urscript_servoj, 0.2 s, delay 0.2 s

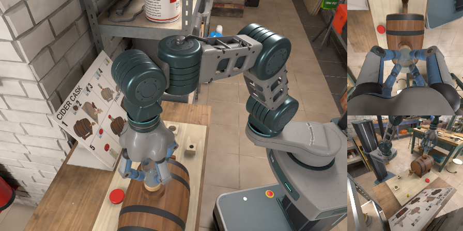R joints 26 -48 22 66 3 92 -94, 595 80 318, 0 0 -100, -40 92 0, 37, tips 0 -27 156, 28 0 157, 0 29 157, -28 0 157. Torso joints 590. Base. Camera 598 399 812, -13 -69 -71, -98 19 -1
servoj([0.4580, -0.8439, 0.3770, 1.1542, 0.0480, 1.6091, -1.6480])
rq_move(196)
set_thumb([0.000, -0.027, 0.156])
set_index([0.028, 0.000, 0.157])
set_middle([0.000, 0.029, 0.157])
set_ring([-0.028, 0.000, 0.157])
set_torso([0.590])
set_base([0.000, 0.000, 0.0000])

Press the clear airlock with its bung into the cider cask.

servoj([0.5326, -0.9346, 0.4129, 1.1478, 0.0575, 1.5786, -1.6413])
rq_move(219)
set_thumb([0.000, 0.000, 0.140])
set_index([-0.015, 0.000, 0.127])
set_middle([0.000, -0.015, 0.127])
set_ring([0.015, 0.000, 0.128])
set_torso([0.593])
